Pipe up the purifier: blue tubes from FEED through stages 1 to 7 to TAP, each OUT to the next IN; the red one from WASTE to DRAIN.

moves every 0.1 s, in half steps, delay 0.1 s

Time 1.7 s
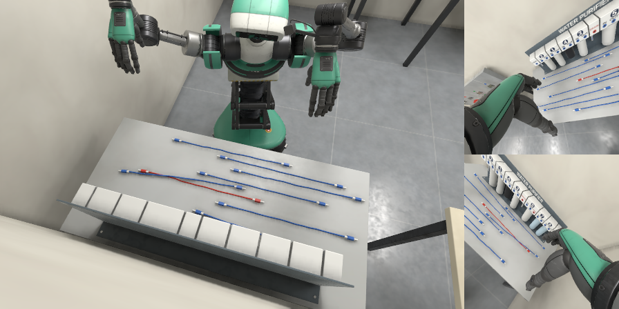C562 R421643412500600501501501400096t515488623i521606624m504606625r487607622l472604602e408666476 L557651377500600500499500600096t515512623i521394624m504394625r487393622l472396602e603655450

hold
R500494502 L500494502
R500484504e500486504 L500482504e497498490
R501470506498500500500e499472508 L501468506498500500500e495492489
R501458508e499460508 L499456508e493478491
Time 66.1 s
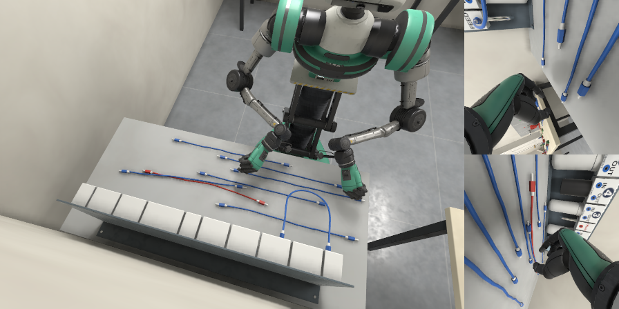C562 R503741362421559516482503402014t515526625i515568625m506544574r490540566l478539559e504713451 L623740331577559477531496595015t515474624i515433625m506457574r490460566l479461559e670712400

L502506499500494500500
L500502500
hold
hold
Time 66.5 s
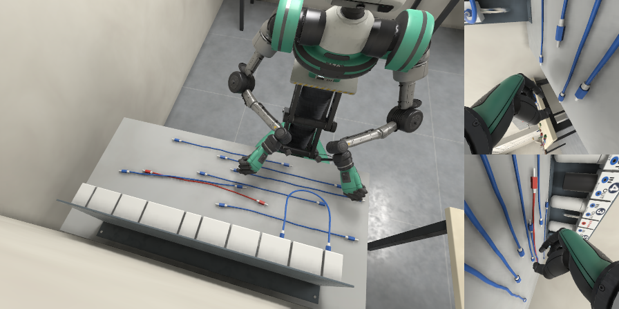C562 R503742362421558519479503402014t515526625i515568625m506544574r490540566l478539559e505713450 L623741331578559480528496596015t515474624i515433625m506457574r490460566l479461559e669712400

hold
R500510500 L500510500
R500522500 L500522500
R500536500 L500536500
R502544499 L499544498
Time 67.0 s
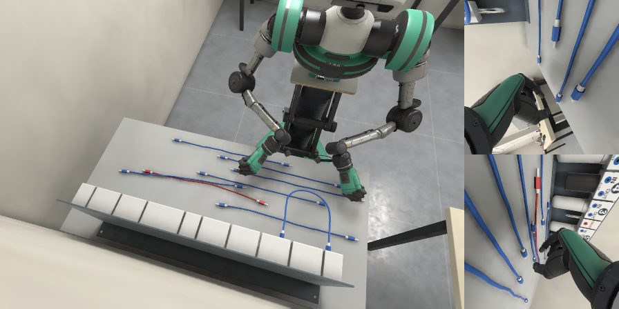C562 R503746362421558519479503402014t515526625i515568625m506544574r490540566l478539559e506714450 L623745331578559480528496596015t515474624i515433625m506457574r490460566l479461559e668713401

R502544499 L499544498500498500500e494502502
R501536498499498498500 L498536499
R500526500 L499526498
R500520500 L500520500
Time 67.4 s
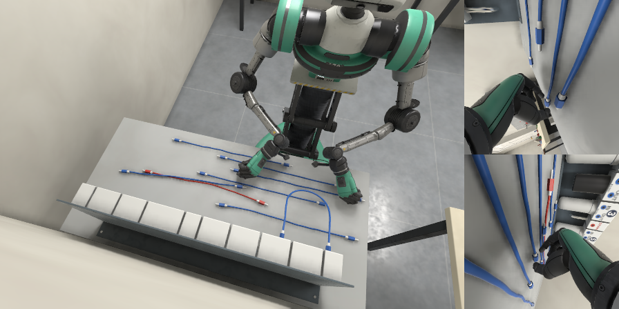C562 R503753361421559518480503402014t515526625i515568625m506544574r490540566l478539559e507715451 L623753331578559481527496596015t515474624i515433625m506457574r490460566l479461559e667713402

R501514502 L500512500
R500510500 L500508500
L501508502500500500500i500499500
hold
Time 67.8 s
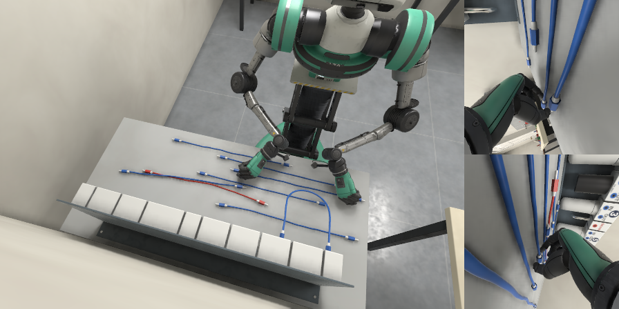C562 R503755362421559518480503402014t515526624i515568625m506544574r490540566l478539559e508715451 L623754331578559480527497596015t515474624i515433625m506457574r490460566l479461559e667714402

Li500499501
L500506500
hold
Rt501499500 Li501498500
Ri501500501
hold
R500506500502500499500t501503500i501498501 Lt500497500i500502500
Rt501505500i501494500 Lt500495500i500504500
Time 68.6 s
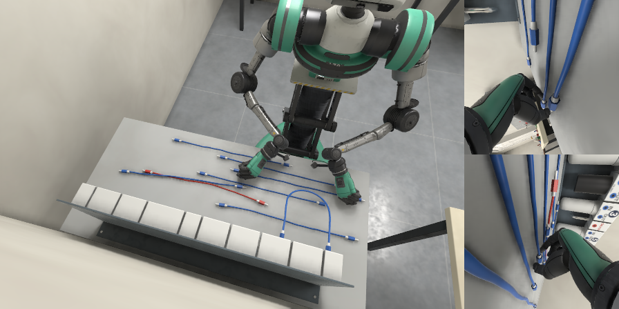C562 R503755361421559518480502402014t515526624i515567626m506543574r490540566l478539559e508715451 L623754331578559480527498596014t515474624i515433625m506457574r490460566l479461559e667714402

Rt500505500i501493500 Lt500495500
Rt500505500i501492499 Lt500495500i501505500
Rt500505500i501491499 Lt500496500i501505500
Rt500505500i501490499 Lt500496500i501506500
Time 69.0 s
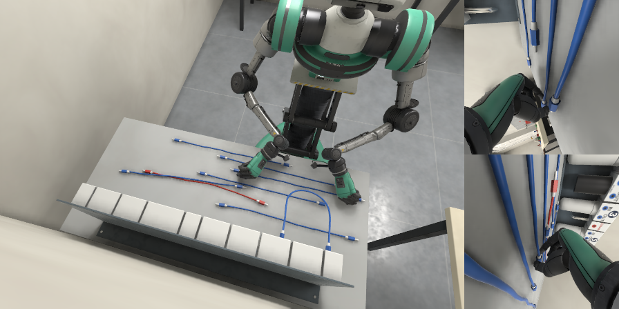C562 R503755361421559517480502402007t515532625i515565627m506543574r490540566l478539559e508715451 L623754330578559479527498596007t515468624i515435626m506457574r490460566l479461559e667714402

Rt500505500 Lt500496500i501507500
Rt500505500i502489499 Lt500496500i501508499
Rt500502499i501490497 Lt500495500i501510499
Rt501507497i503485495m500500499r500500498l501500499 Lt500498499i501508498
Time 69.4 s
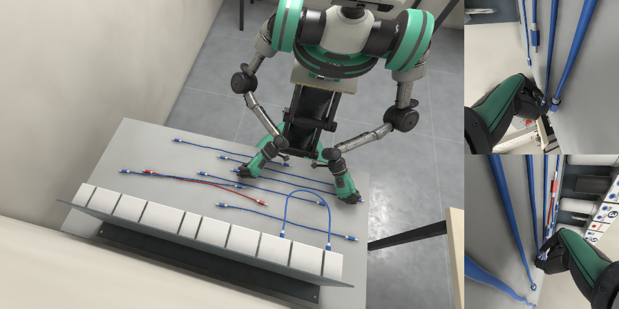C562 R503755361421559517480502402003t515535625i515562628m506543574r490540566l478539559e508715451 L623754330578559479527498596003t515465625i515436627m506457574r490460566l479461559e666714402

Rt501513495i503480493m500500497r500500497l501500497 Lt500493497i502513496m500500499r500499498l500500499
Rt502515495i504480493 Lt501488495i503518494m500500497r500500497l501500497
Rm500500497r500500497l501500497 Lt501486495i503519493r500500497
Rm500500497r500500497 Lm500500497r500500497l501499497
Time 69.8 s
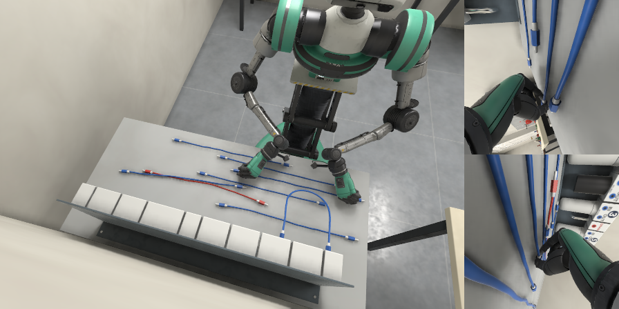C562 R503755361421558517480502402001t515536624i516561627m506544571r490540563l479539556e508715451 L623754330578559479527498596001t515463624i515438626m506456572r490460564l479461557e666714402

Rm500500497l500500498 Lm500500497r500500497
Rm500500497r500500497l500500498 Li503518494m500500497r500500497l500500498
Lm500500497r500500497l500500498
R499508504t501516494i503477491m500500497r500501497l500501498 L503506503t502484494i504521492m500500497l500500498
